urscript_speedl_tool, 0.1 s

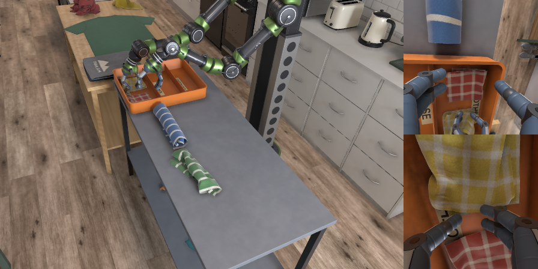R -342 1046 1607, 5 100 2, 93 -5 36, 27, tips 0 -22 145, 12 22 146, -12 22 146. L -224 932 1438, -22 97 -10, -88 -24 -42, 71, tips 0 45 146, 12 -44 147, -12 -44 147. Base. Camera 1083, 4 65 76, 100 -5 0

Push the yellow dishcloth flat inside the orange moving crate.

speedl(in_tool([0.000, 0.000, 0.000, 0.00, 0.00, 0.00]), a=5) # right
rq_move(197) # right
set_thumb([0.000, -0.037, 0.011]) # right
set_index([0.000, 0.012, 0.011]) # right
set_middle([0.000, 0.015, 0.008]) # right
speedl(in_tool([0.000, 0.000, 0.000, 0.00, 0.00, 0.00]), a=5) # left
rq_move(110) # left
set_thumb([0.000, 0.000, 0.000]) # left
set_index([0.000, 0.000, 0.000]) # left
set_middle([0.000, 0.000, 0.000]) # left
set_base([0.000, 0.000, 0.00])
